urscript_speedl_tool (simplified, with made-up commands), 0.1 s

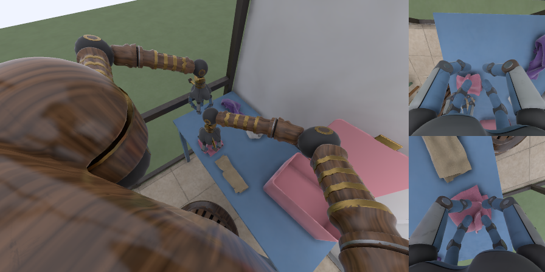R 30 818 439, 0 100 0, -86 0 51, 40, tips 0 -30 179, 30 0 179, 0 29 179, -30 0 179. L -23 716 659, 0 100 0, 17 0 99, 44, tips 0 31 179, 32 0 179, 0 -32 179, -32 0 179. Base. Head 35 58. Camera 1685, 0 85 53, 100 0 0

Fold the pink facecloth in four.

right: speedl(in_tool([-0.001, 0.011, 0.009, -0.02, -0.03, 0.66]), a=5)
right: rq_move(203)
right: set_thumb([0.000, 0.000, 0.000])
right: set_index([0.000, 0.000, 0.000])
right: set_middle([0.000, 0.000, 0.000])
right: set_ring([0.000, 0.000, 0.000])
left: speedl(in_tool([0.000, 0.000, 0.000, 0.00, 0.00, 0.00]), a=5)
left: rq_move(198)
left: set_thumb([0.000, 0.000, 0.000])
left: set_index([0.000, 0.000, 0.000])
left: set_middle([0.000, 0.000, 0.000])
left: set_ring([0.000, 0.000, 0.000])
set_base([0.000, 0.000, 0.00])
set_head([0.00, 0.00])
